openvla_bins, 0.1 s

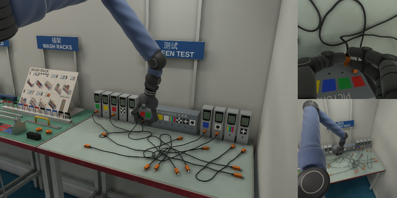R -32 127 1237, -20 85 48, -92 -34 22, 4, tips 0 -15 159, 15 10 159, -15 14 160. Base. Camera 543, 2 -95 -30

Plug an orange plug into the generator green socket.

130 130 133 128 129 128 0 128 128 128 128 128 128 128 128 128 128 128 128
